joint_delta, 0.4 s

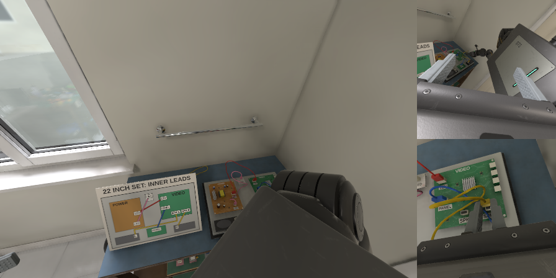R joints -34 7 81 104 -63 -26 40, 113 -668 92, 56 -40 -72, -58 -81 0, 16. L joints 40 52 -16 140 -43 37 -66, 309 128 534, -26 -96 -7, -90 21 38, 110. Torso joints 856. Base. Head -46 38. Camera 110 -62 785, 55 -57 -61, -72 -70 0

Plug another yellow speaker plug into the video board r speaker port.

R503499494487509497485484 B500500500
